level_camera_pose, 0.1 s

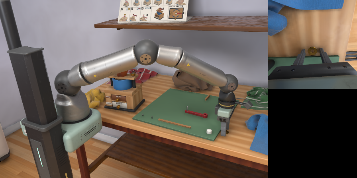R 352 637 966, 0 100 0, -52 0 -85, 48. Base. Camera 649, -3 39 92, 100 8 0
R588659492500600500448500415048 B500500500

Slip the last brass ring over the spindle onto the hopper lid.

R588660492500600500448500415026
